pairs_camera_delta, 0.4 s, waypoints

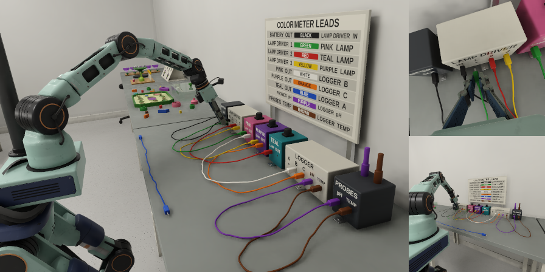R 81 -75 1469, 47 79 40, 27 30 -91, 13. Base. Camera 1266, -7 -94 -33

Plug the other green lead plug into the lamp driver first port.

position x=+3 y=+0 z=-1 rotation rx=+0.0 ry=+0.0 rz=-0.1 grip=-12 | base forward=+0 left=+0 turn_left=+0.0
